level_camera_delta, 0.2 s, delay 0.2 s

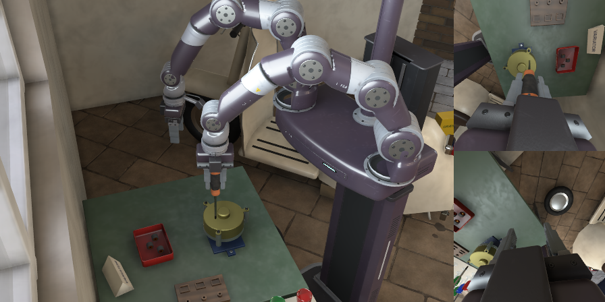R -160 1045 1368, 0 100 0, 12 0 99, 60. L -28 976 1055, -1 100 1, -100 -1 -3, 30. Base. Camera 1246, 0 63 77, 100 0 0

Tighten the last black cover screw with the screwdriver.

R500500500 L509513474499399498491 B500500500
